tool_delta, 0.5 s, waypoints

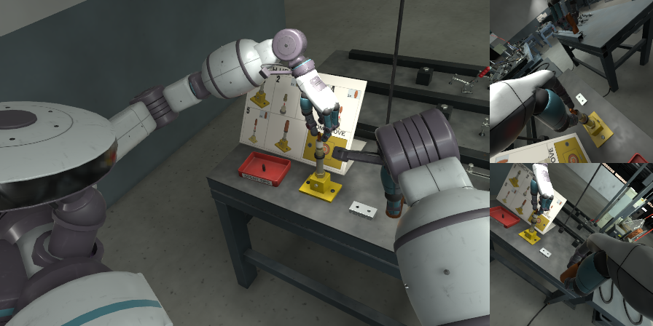R 212 549 496, 0 100 0, 46 0 89, 19, tips 22 39 153, 29 81 155, 6 75 155. L 118 630 842, -1 100 0, -66 0 75, 5, tips 21 -40 153, 23 -77 155, 9 -54 88. Camera 849, -9 64 76, 99 14 0

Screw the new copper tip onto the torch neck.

R500500499500500500485t501512497i500489497m500498499 L502501500501499394501t500500500i501500500m500499505
